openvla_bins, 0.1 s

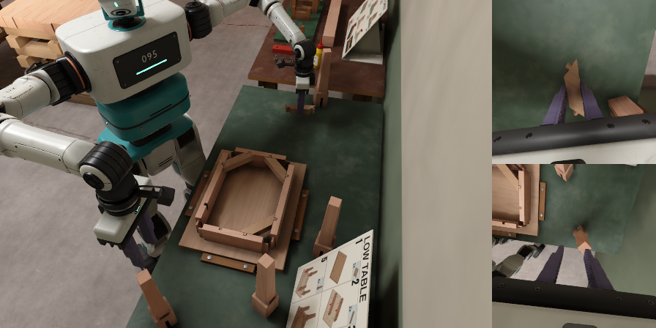R -210 178 762, 2 68 73, -27 71 -65, 44. L 217 -221 1471, 4 68 73, 12 -73 67, 27. Base. Camera 1765, -3 -68 -73

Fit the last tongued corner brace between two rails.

128 128 128 128 128 128 87 119 135 113 128 133 133 0 128 128 128
